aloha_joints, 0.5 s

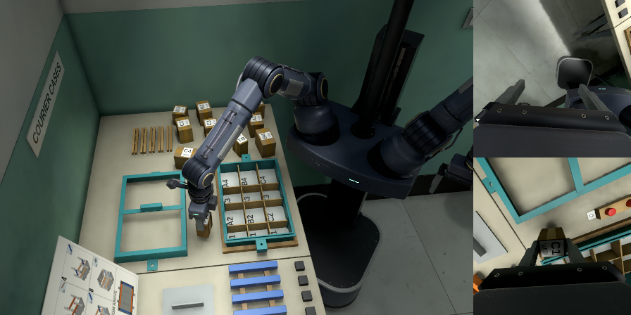R joints -8 54 -27 69 2 57 60, 593 -271 98, 0 0 -100, -93 -36 0, 53. L joints -17 -15 -21 113 -26 80 1, 289 333 311, 0 0 -100, 0 -100 0, 110. Torso joints 578. Base. Camera 1108 196 1135, -56 -37 -74, -55 84 0
[-0.302, -0.253, -0.372, 1.974, -0.448, 1.401, 0.016, 1.00, -0.148, 0.937, -0.466, 1.208, 0.026, 0.998, 1.051, 0.48, 0.578, 0.000, 0.000, 0.000]

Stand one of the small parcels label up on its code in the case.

[-0.302, -0.252, -0.372, 1.973, -0.448, 1.400, 0.016, 1.00, -0.285, 0.764, -0.378, 1.406, -0.115, 1.011, 0.746, 0.46, 0.578, 0.000, 0.000, 0.000]
